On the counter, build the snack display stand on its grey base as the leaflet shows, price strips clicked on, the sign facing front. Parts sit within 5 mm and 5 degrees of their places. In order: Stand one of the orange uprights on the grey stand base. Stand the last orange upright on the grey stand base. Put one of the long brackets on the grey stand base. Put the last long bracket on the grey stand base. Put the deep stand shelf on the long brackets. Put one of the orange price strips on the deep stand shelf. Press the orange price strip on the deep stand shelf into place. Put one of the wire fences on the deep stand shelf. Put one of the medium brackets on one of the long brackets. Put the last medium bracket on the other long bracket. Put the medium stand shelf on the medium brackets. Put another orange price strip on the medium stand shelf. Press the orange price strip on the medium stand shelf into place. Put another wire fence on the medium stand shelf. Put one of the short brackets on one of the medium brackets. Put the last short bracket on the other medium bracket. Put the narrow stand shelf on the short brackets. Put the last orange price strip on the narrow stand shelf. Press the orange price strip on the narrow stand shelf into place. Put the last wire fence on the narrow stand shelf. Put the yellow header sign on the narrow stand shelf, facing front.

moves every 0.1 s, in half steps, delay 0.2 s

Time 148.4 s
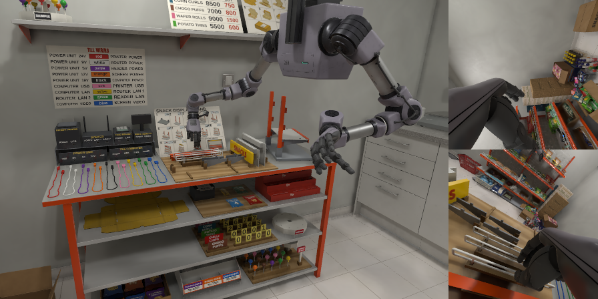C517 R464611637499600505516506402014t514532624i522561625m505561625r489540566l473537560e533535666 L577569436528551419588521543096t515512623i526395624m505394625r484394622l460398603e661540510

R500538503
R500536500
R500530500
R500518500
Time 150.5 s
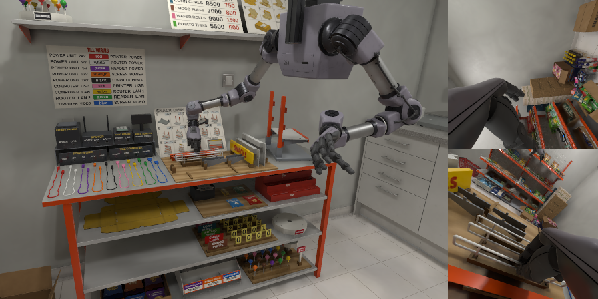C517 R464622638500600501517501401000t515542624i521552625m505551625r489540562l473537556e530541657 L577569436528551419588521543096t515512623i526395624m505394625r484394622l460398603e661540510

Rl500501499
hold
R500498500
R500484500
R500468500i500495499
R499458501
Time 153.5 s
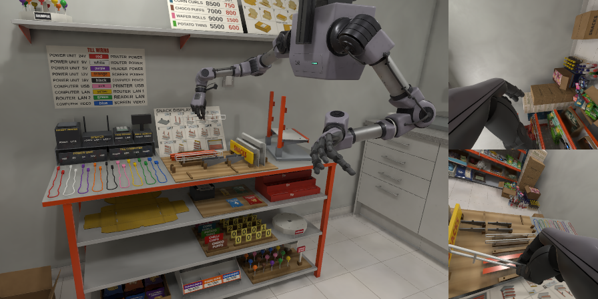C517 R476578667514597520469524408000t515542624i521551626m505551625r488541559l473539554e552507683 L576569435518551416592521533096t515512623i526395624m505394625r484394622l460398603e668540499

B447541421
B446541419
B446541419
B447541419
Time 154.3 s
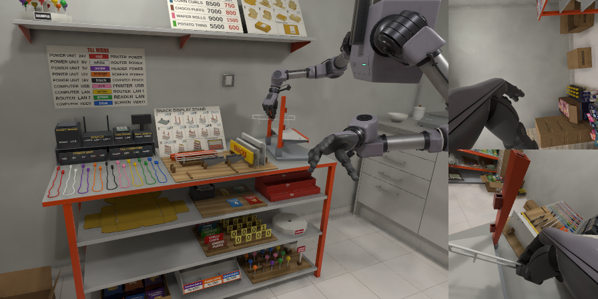C517 R582578684521597512433523430000t515542624i521551626m505551625r488541559l473539554e658507666 L573569431481551416597521491096t515512623i526395624m505394625r484394622l460398603e684540450

B468523452
B475518463
B483512474
B491506487
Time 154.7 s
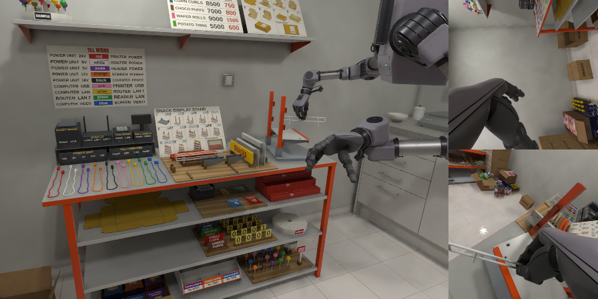C517 R623578678523597509422523443000t515542624i521551626m505551625r488541559l473539554e695507647 L572569430467551421594521474096t515512623i526395624m505394625r484394622l460398603e684540430

hold
hold
hold
hold
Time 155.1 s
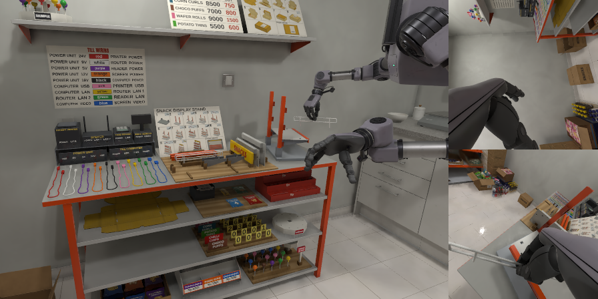C517 R635578675523597508419524446000t515542624i521551626m505551625r488541559l473539554e705507641 L571569430463551423593521469096t515512623i526395624m505394625r484394622l460398603e683540424

R500500500
R494502506500506503500
R490506510499514504500
R484512516499522507500
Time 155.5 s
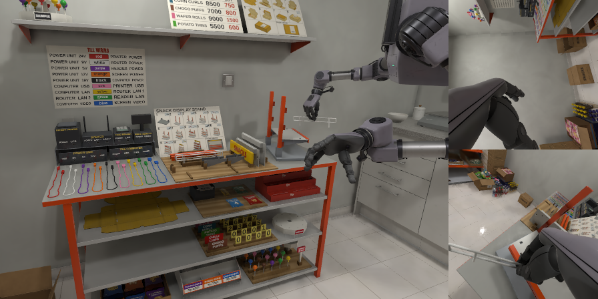C517 R634578675523597508419524446000t515542624i521551626m505551625r488541559l473539554e705507641 L571569430463551423593521469096t515512623i526395624m505394625r484394622l460398603e683540424

R479514521499530510500
R476518527500534511500
R475520528500536511500
R472522528499536513500
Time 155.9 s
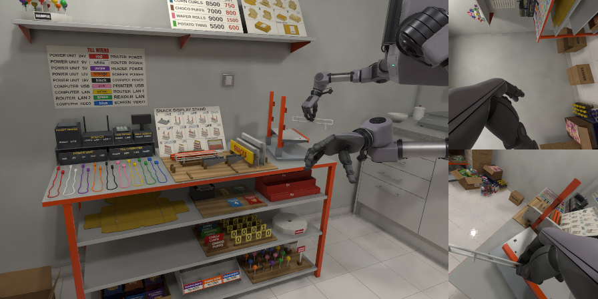C517 R631580678520598503411519459000t515542624i521551626m505551625r488541559l473539554e704510640 L571569430463551423593521469096t515512623i526395624m505394625r484394622l460398603e683540424

R470522530499538513500
R470522530499538513500
R470520530500536511500
R473518527500532508500
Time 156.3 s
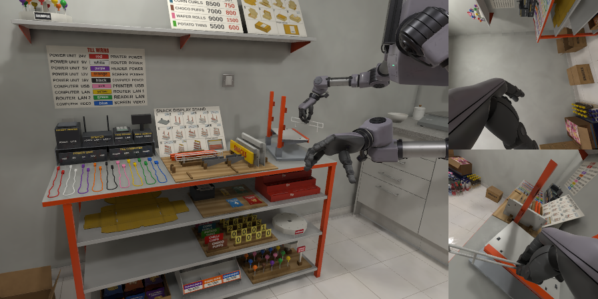C517 R625585684511599498402511483000t515542624i521551626m505551625r488541559l473539554e701517638 L571569430463551423593521469096t515512623i526395624m505394625r484394622l460398603e683540424

R473516524500528508500
R479516518500522508500
R486512514500516506500
R493508507
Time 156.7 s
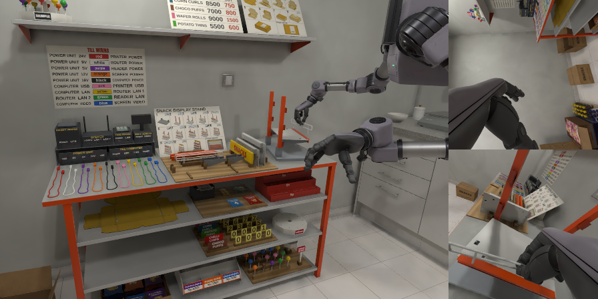C517 R619589689503600494400504507000t515542624i521551626m505551625r488541559l473539554e697524635 L571569430463551423593521469096t515512623i526395624m505394625r484394622l460398603e683540424

R497502503501504501500
hold
hold
hold
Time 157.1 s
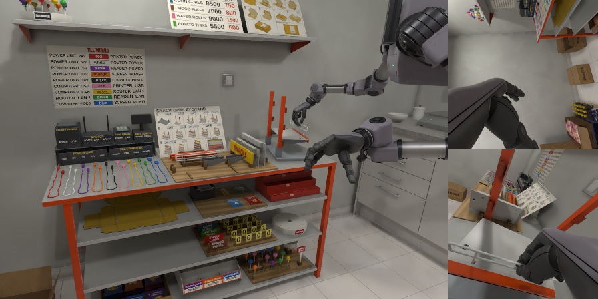C517 R617591691500600494401501515000t515542624i521551626m505551625r488541559l473539554e695526634 L571569430463551423593521469096t515512623i526395624m505394625r484394622l460398603e683540424

hold
hold
hold
hold
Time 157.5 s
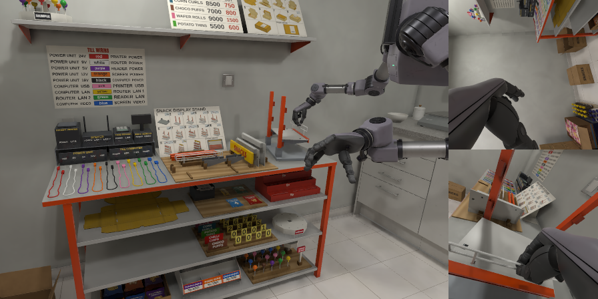C517 R617591691500600495401501515000t515542624i521551626m505551625r488541559l473539554e695526634 L571569430463551423593521469096t515512623i526395624m505394625r484394622l460398603e683540424

hold
hold
hold
hold
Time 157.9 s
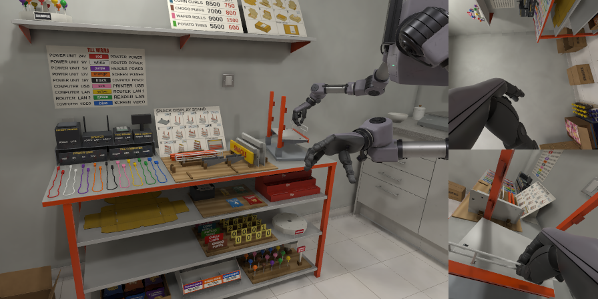C517 R617590691500600495401501515000t515542624i521551626m505551625r488541559l473539554e695526634 L571569430463551423593521469096t515512623i526395624m505394625r484394622l460398603e683540424

R499500501
hold
R497500500
hold
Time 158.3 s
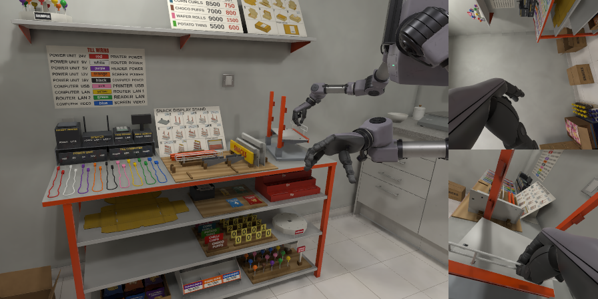C517 R617591691500600495401501515000t515542624i521551626m505551625r488541559l473539554e695526634 L571569430463551423593521469096t515512623i526395624m505394625r484394622l460398603e683540424

hold
R499500499501502501500
R497504497503506500500
R497510497
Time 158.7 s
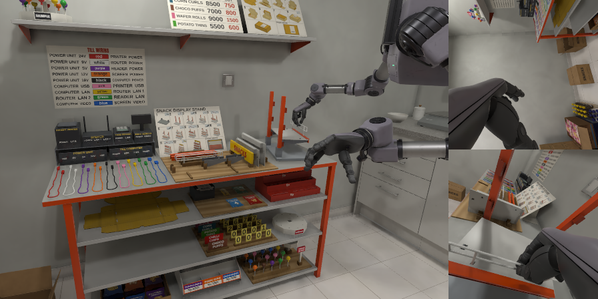C517 R616591691500600495401501515000t515542624i521551626m505551625r488541559l473539554e695526634 L571569430463551423593521469096t515512623i526395624m505394625r484394622l460398603e683540424

R499514499
R499516501
R499520501
R496522499
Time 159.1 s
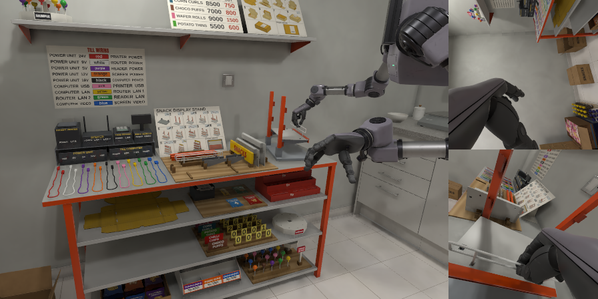C517 R616593691500600496402501518000t515542624i521551626m505551625r488541559l473539554e695528633 L571569430463551423593521469096t515512623i526395624m505394625r484394622l460398603e683540424

R494520500
R494512500
hold
R500500500
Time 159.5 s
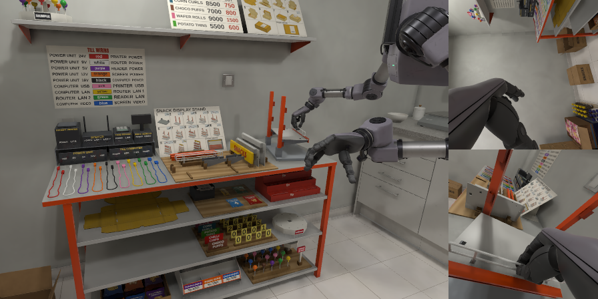C517 R615597690500600496402501518000t515541624i521551626m505550625r488541559l473539554e692530631 L571569430463551423593521469096t515512623i526395624m505394625r484394622l460398603e683540424

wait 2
Rt501505499i500497499m500501500
Rt501499500i500503500m500505501r500499503l500499502
Rt501492500i501511501m500510501r500499506l500499504
Rt500490500i501512501m500511501l500499505
Ri501509499r500500504
